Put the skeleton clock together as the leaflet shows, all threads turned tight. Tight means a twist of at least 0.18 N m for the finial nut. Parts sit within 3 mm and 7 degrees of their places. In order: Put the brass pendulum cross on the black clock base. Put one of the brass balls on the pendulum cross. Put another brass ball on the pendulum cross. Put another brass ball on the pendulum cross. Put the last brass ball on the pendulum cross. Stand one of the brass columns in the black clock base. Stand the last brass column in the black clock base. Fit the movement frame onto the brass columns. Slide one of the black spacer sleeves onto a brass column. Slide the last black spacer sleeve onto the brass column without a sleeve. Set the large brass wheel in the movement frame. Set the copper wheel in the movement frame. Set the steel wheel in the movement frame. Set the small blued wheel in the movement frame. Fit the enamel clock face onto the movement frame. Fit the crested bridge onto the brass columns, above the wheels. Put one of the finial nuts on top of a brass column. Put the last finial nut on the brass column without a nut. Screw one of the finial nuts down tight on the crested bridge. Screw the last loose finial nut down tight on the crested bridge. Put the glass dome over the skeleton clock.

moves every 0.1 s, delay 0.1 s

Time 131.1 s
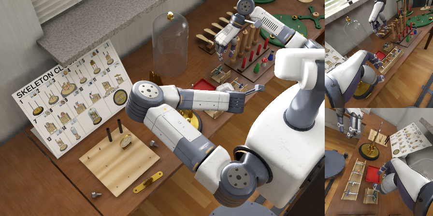C554 R566780523508598484413500451018t515524624i515570625m507543574r490540566l479539559e643756499 L564781463525596516533507406027t515475625i524432625m506433625r490460566l478461560e485708408

hold
L497500498500500500500
hold
hold
hold
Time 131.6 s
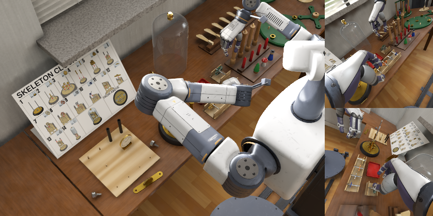C554 R570780527509598484413500451018t515524624i515570625m507543574r490540566l479539559e648756504 L568780467525596516533507406027t515475625i524432625m506433625r490460566l478461560e490708413

hold
hold
hold
hold
hold
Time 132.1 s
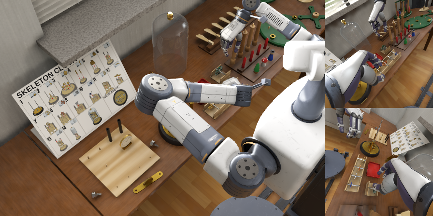C554 R570780527509598484413500451018t515524624i515570625m507543574r490540566l479539559e648756504 L569781468525596516533507406027t515475625i524432625m506433625r490460566l478461560e490708413

hold
L489494507500504503500t500508500i500492500m500492500
L476488514500508505500t500520500i500480500m500480500
L463483521500511508500t500521500i500479500m500479500e486471478
L457483524500513509500e489468477
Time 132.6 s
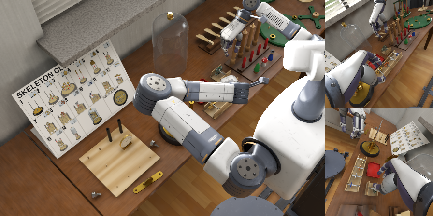C554 R570780527509598484413500451018t515524624i515570625m507543574r490540566l479539559e648756505 L565778470522596515528508404044t515483625i524423626m506424626r490460566l478461560e488705411

L453484528501514510500e492468478
L450488529501515511500i500499500e495472481
L449492530501515511500e494484484
L448496530500515511500e495493489
L448499530500515510500e495500493
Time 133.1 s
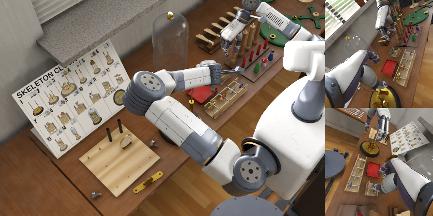C554 R570780527509598484413500451018t515524624i515570625m507543574r490540566l479539559e648756504 L542772483508599512503512401072t515497625i524410625m506410626r490460566l478461560e484691401

L448500530500515511500e497502497
L448501530501515511500e495511499
L449502529501515511500e496517503
L449508529501515511500
L452515528501516512500
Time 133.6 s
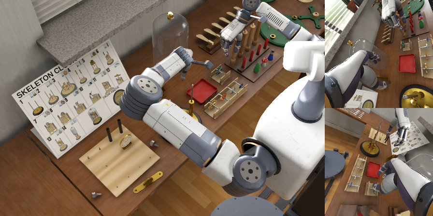C554 R570780527509598485413500451018t515524624i515570625m507543574r490540566l479539559e648756504 L516772498494599512477510403072t515497625i524410625m506410626r490460566l478461560e482694400

L456526526501516512500
L459533524501517512500
L464541520500516512500
L468543518501515511500e512547516
L475541514501512509500
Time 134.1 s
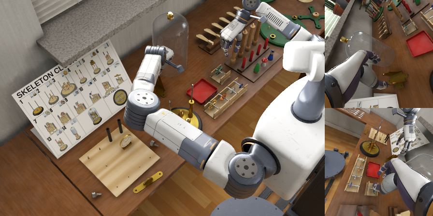C554 R570780527509598485413500450018t515524624i515570625m507543574r490540566l479539559e648756505 L494785511479596516451504413072t515497625i524410625m506410626r490460566l478461560e482717405

L481535511501508507500
L489527506501504504500
L495518503
L498510501
L499506501
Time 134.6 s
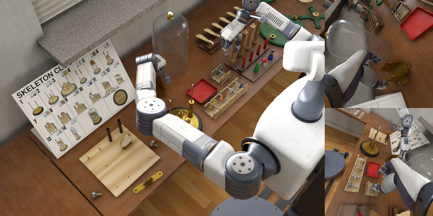C554 R570780527509598485413500450018t515524624i515570625m507543574r490540566l479539559e648756505 L486801516473594520441500420072t515497625i524410625m506410626r490460566l478461560e488732410

hold
hold
hold
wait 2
L498508500500501500500
L496517501
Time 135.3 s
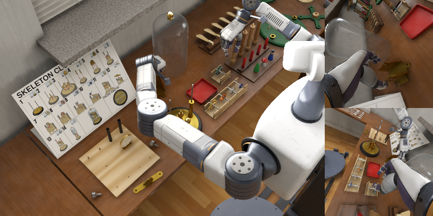C554 R570780527509598484413500450018t515524624i515570625m507543574r490540566l479539559e648756505 L485802516473594521441500420072t515497625i524410625m506410626r490460566l478461560e488733410

L496522501
L496519502
L498514502
L498511501
L499506501
